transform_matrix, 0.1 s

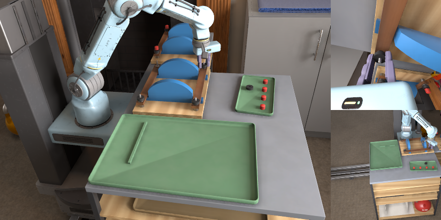R 503 175 60, 1 0 -100, -88 -47 -1, 25. Base. Camera 638 -971 654, -21 79 -58, 98 21 -6
matrix: 0.474 -0.880 0.005 0.503 -0.880 -0.474 0.003 0.175 0.000 -0.006 -1.000 0.060; gripper: 0.025
base: 0.000 0.000 0.000

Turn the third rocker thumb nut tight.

matrix: 0.030 -1.000 0.006 0.502 -1.000 -0.030 0.000 0.181 0.000 -0.006 -1.000 0.059; gripper: 0.000
